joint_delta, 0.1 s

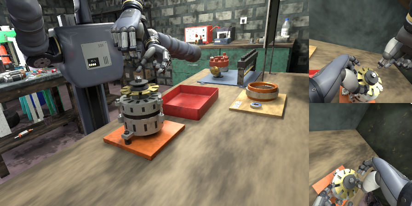R joints 130 8 -109 89 100 -103 125, 516 -41 263, 0 0 -100, 58 -82 0, 18, tips 15 32 123, 23 64 124, 6 65 124, -10 40 65, -21 39 59. L joints 65 44 -61 137 30 -72 128, 493 21 213, 30 -81 -50, -94 -34 0, 46, tips 15 -5 124, 15 -89 125, 6 -43 74, -10 -40 66, -21 -39 60. Torso joints 608. Camera 1002 -344 345, -75 55 -37, 62 78 -9

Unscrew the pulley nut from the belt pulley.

R496500499503498503504511t500492502i500505501m500504501r500500501l500500501 L500500500500500500500499t500499500i500500500m500500500r500500500l500500500
